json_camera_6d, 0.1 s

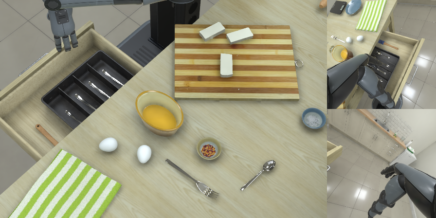R -599 -491 1732, 0 51 86, -81 50 -29, 96, tips 17 -13 122, 29 106 123, 6 107 125, -18 107 121. L -323 -243 1599, -22 -1 98, -27 -96 -7, 96, tips 17 13 122, 29 -106 123, 6 -107 125, -18 -107 121. Camera 1576, 0 -50 -86
{"right": {"position": [-0.599, -0.491, 1.732], "rotation": [0.583, 0.700, -0.412, -0.812, 0.505, -0.292], "gripper": 0.096, "thumb": [0.017, -0.013, 0.122], "index": [0.029, 0.106, 0.123], "middle": [0.006, 0.107, 0.125], "ring": [-0.018, 0.107, 0.121]}, "left": {"position": [-0.323, -0.243, 1.599], "rotation": [-0.937, 0.280, -0.208, -0.272, -0.960, -0.066], "gripper": 0.096, "thumb": [0.017, 0.013, 0.122], "index": [0.029, -0.106, 0.123], "middle": [0.006, -0.107, 0.125], "ring": [-0.018, -0.107, 0.121]}}

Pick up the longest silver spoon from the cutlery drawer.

{"right": {"position": [-0.599, -0.491, 1.731], "rotation": [0.583, 0.700, -0.413, -0.813, 0.504, -0.292], "gripper": 0.096, "thumb": [0.017, -0.013, 0.122], "index": [0.029, 0.106, 0.124], "middle": [0.006, 0.107, 0.125], "ring": [-0.018, 0.107, 0.121]}, "left": {"position": [-0.300, -0.223, 1.579], "rotation": [-0.920, 0.343, -0.190, -0.373, -0.914, 0.158], "gripper": 0.096, "thumb": [0.017, 0.013, 0.122], "index": [0.029, -0.106, 0.123], "middle": [0.006, -0.107, 0.125], "ring": [-0.018, -0.107, 0.121]}}
